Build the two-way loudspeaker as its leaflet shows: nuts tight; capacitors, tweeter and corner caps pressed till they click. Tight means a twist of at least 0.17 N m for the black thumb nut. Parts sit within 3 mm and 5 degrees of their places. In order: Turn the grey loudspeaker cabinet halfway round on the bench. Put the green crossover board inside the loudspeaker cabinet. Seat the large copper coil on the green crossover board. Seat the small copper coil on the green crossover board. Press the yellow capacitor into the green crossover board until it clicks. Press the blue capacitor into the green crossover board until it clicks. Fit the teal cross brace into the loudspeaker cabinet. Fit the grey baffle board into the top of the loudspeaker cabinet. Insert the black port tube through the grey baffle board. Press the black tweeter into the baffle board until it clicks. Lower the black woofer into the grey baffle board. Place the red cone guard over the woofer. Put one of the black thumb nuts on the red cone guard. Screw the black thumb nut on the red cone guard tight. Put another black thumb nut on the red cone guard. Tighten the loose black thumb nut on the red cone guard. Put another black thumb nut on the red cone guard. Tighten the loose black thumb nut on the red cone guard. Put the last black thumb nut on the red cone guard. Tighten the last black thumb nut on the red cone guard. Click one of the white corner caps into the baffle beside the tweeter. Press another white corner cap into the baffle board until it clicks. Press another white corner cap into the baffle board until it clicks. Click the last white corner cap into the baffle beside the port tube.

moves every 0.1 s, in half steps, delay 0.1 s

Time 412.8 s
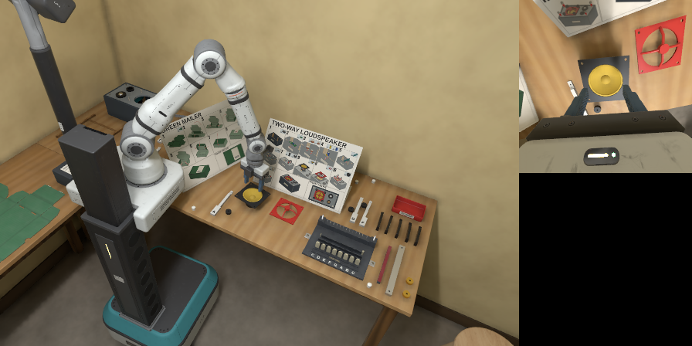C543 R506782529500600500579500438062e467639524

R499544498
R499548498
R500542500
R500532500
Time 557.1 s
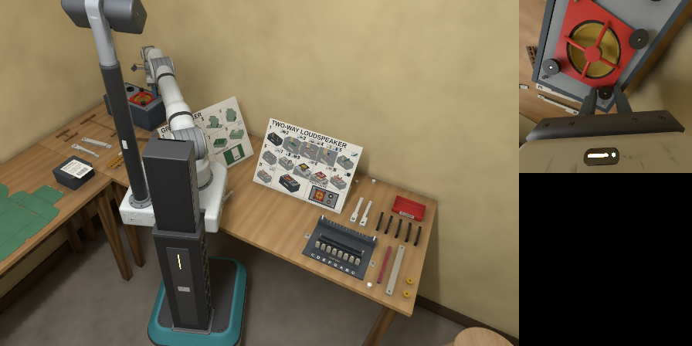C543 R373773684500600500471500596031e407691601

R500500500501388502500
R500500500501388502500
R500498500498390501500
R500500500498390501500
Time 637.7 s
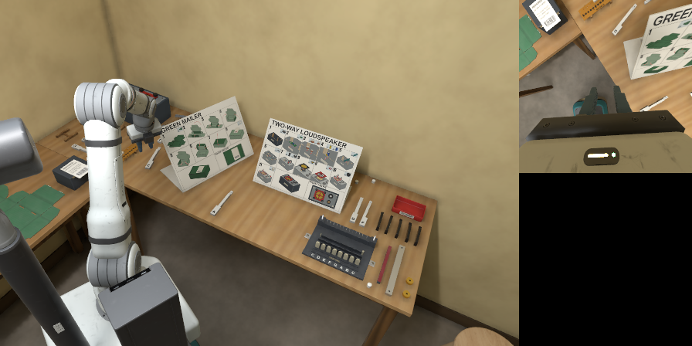C543 R406730525484596525584500554030e416624432

B501495425
R503500500 B502494416
B502494407
B501494400
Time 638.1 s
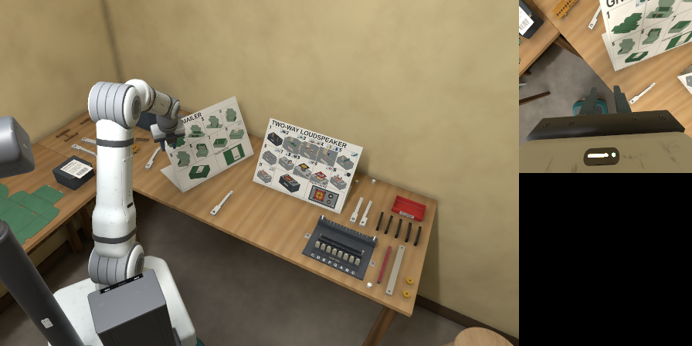C543 R430731526488596527592500540030e425624433

R500498497 B502493394
B503490391
B503490389
R501502502 B501492387
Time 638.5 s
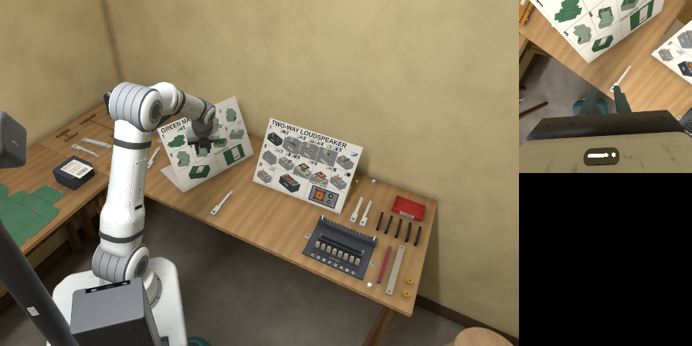C543 R465731521494596528598501517030e437624431

B502488387
B504484393
B501487396
B499487395
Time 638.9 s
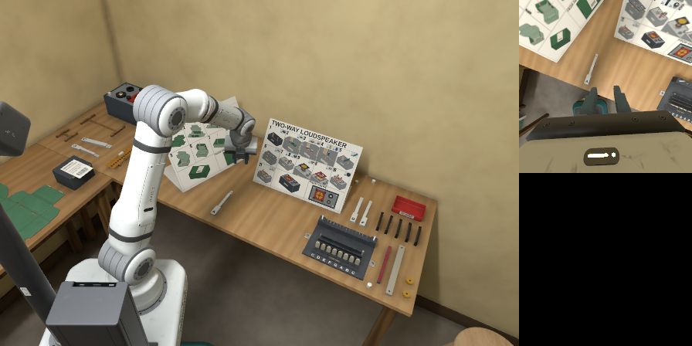C543 R501731505502596529600501490030e450624427

B501481407
B500479415
B497482418
B498479422
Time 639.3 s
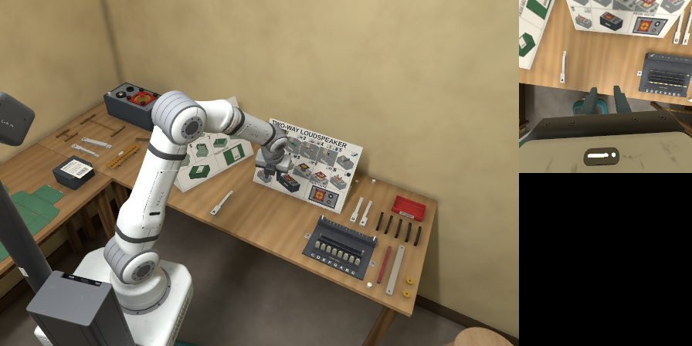C543 R526731485509596528595500468030e459624421

R498498501 B498475435
B497476442
B496476446
B497473457
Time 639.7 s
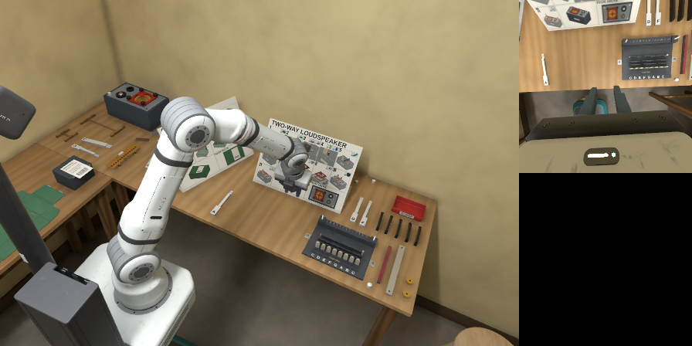C543 R539730470513596526589500454030e465624416

R505504504 B496472469
B496473474
hold
hold
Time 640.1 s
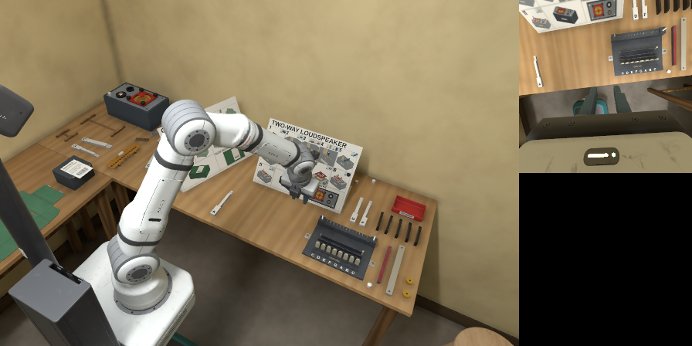C543 R544730464515596526587500450030e466624414

R502504503
hold
hold
hold
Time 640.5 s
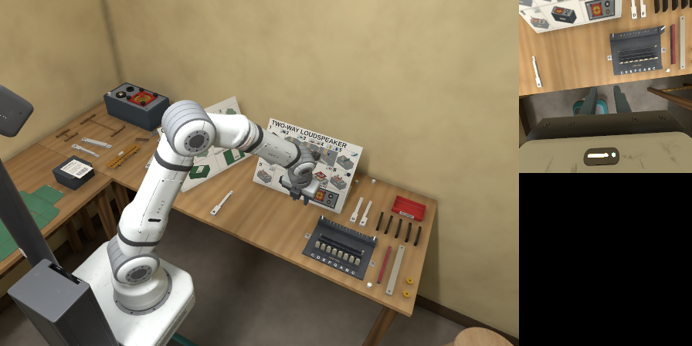C543 R544730464515596526587500450030e466624413

hold
hold
hold
hold
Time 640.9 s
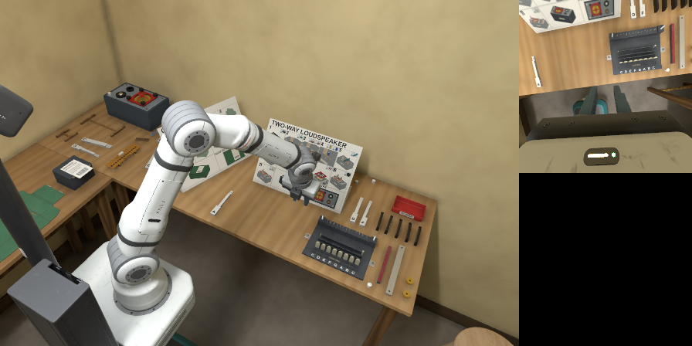C543 R544731463515596526586500450030e466624413

hold
B502500500
B506500499
B513500498
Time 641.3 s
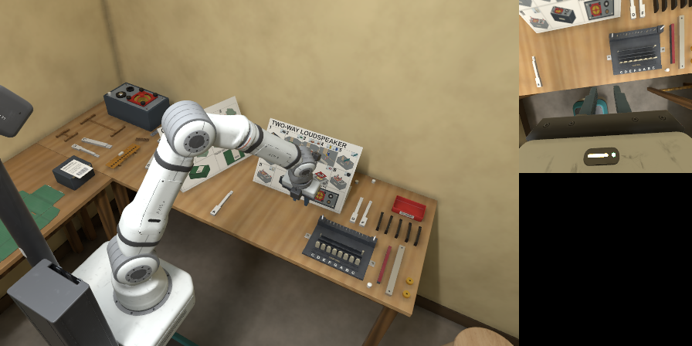C543 R544730464515596526586500449030e467624414

B521500497
B529500500
B535501501
B539501500
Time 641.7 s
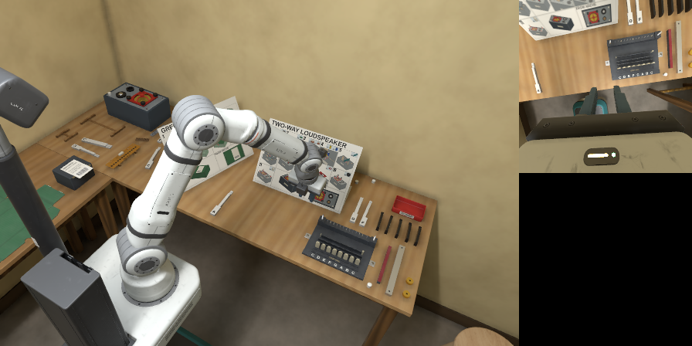C543 R551730472515596525585500448030e472624423

B544501497
B547501495
B550501493
B551501491
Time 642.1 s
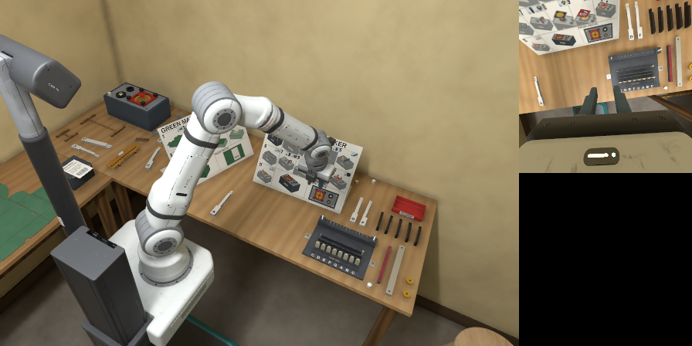C543 R561731488515596525585500448030e482624439

B551500490
B550500489
B548499491
B545499492
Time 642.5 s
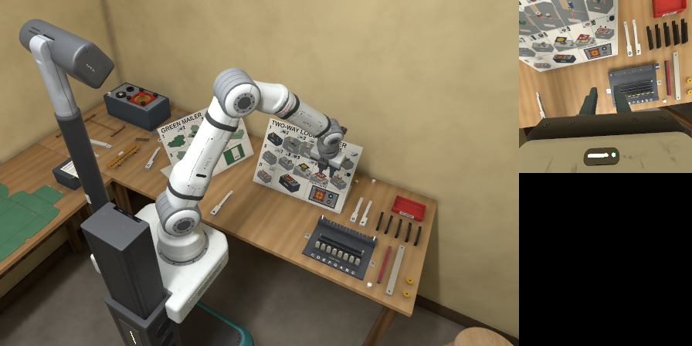C543 R573731502516596525584500445030e493624456

B540499495
B534499497
B528499499
B521498501
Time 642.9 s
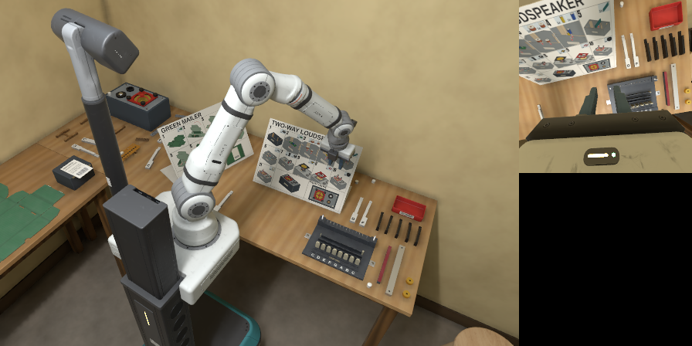C543 R582731513516596524583500444030e500624467

B514498502
B507498502
B505498502
B509498503
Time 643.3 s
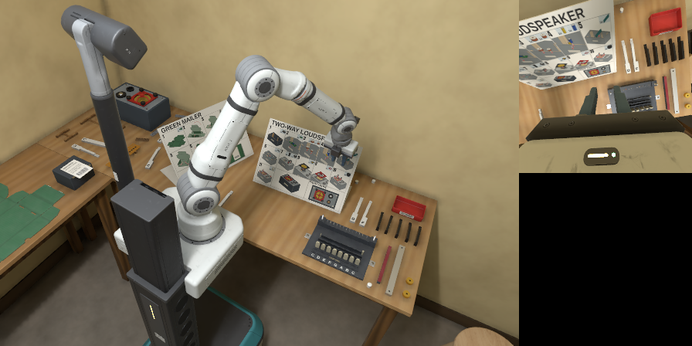C543 R584730516516596524583500444030e503624471

B516498504
B523498506
B530498508
B536499510
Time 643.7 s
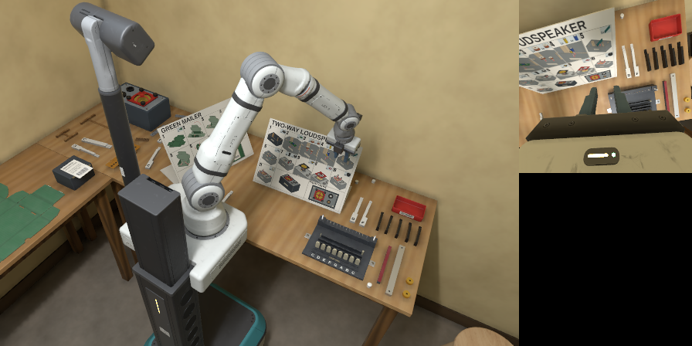C543 R589730523516596525583500444030e507624479

B541499513
B545499516
B549500519
B551501521
